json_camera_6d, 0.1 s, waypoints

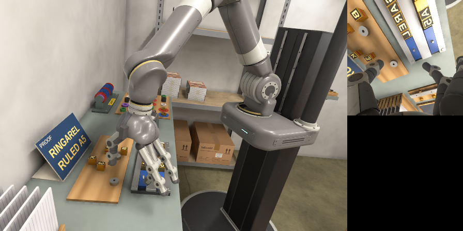R -120 151 623, -19 92 35, 87 33 -38, 103, tips 0 -69 176, 30 124 157, 0 57 178, -30 124 157. Base. Camera 463, 13 -91 -39
{"arm": {"position": [-0.120, 0.151, 0.623], "rotation": [0.462, -0.233, 0.856, 0.866, 0.327, -0.378], "gripper": 0.103, "thumb": [0.000, -0.069, 0.176], "index": [0.030, 0.124, 0.157], "middle": [0.000, 0.057, 0.178], "ring": [-0.030, 0.124, 0.157]}, "base": [0.000, 0.000, 0.000]}

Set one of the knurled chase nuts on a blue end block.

{"arm": {"position": [-0.143, 0.151, 0.620], "rotation": [0.704, -0.161, 0.692, 0.691, 0.382, -0.614], "gripper": 0.071, "thumb": [0.000, -0.055, 0.175], "index": [0.030, 0.124, 0.157], "middle": [0.000, 0.037, 0.163], "ring": [-0.030, 0.124, 0.157]}, "base": [-0.001, 0.000, 0.000]}
